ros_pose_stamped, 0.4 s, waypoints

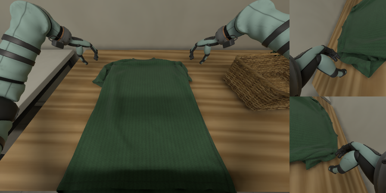R 717 -256 98, 0 0 -100, 77 64 0, 38, tips 13 14 105, 18 64 105, 3 65 105. L 711 262 98, 0 0 -100, -78 63 0, 38, tips 13 -15 104, 18 -65 105, 3 -66 105. Base. Head 0 30. Camera 276 0 361, 62 0 -78, 0 -100 0
right_pose: {position: {x: 0.7166, y: -0.2560, z: 0.0985}, orientation: {x: 0.427, y: 0.904, z: 0.001, w: 0.001}}
right_gripper: {position: 0.0379}
right_thumb: {thumb_x: 0.0127, thumb_y: 0.0140, thumb_z: 0.1045}
right_index: {index_x: 0.0178, index_y: 0.0644, index_z: 0.1050}
right_middle: {middle_x: 0.0033, middle_y: 0.0645, middle_z: 0.1052}
left_pose: {position: {x: 0.7108, y: 0.2621, z: 0.0981}, orientation: {x: 0.430, y: -0.903, z: -0.002, w: 0.000}}
left_gripper: {position: 0.0379}
left_thumb: {thumb_x: 0.0128, thumb_y: -0.0148, thumb_z: 0.1040}
left_index: {index_x: 0.0177, index_y: -0.0648, index_z: 0.1052}
left_middle: {middle_x: 0.0032, middle_y: -0.0658, middle_z: 0.1048}
base: {forward: 0.0000, left: 0.0000, turn_left: 0.000}
head: {pan: -0.001, tilt: 0.523}

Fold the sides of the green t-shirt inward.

right_pose: {position: {x: 0.6966, y: -0.2459, z: 0.0835}, orientation: {x: 0.515, y: 0.857, z: 0.000, w: 0.001}}
right_gripper: {position: 0.0288}
right_thumb: {thumb_x: 0.0127, thumb_y: 0.0215, thumb_z: 0.1035}
right_index: {index_x: 0.0178, index_y: 0.0591, index_z: 0.1050}
right_middle: {middle_x: 0.0033, middle_y: 0.0605, middle_z: 0.1052}
left_pose: {position: {x: 0.6958, y: 0.2521, z: 0.0831}, orientation: {x: 0.470, y: -0.883, z: 0.001, w: 0.003}}
left_gripper: {position: 0.0297}
left_thumb: {thumb_x: 0.0127, thumb_y: -0.0163, thumb_z: 0.1037}
left_index: {index_x: 0.0176, index_y: -0.0620, index_z: 0.1052}
left_middle: {middle_x: 0.0032, middle_y: -0.0618, middle_z: 0.1048}
base: {forward: -0.0001, left: 0.0000, turn_left: 0.000}
head: {pan: -0.001, tilt: 0.525}
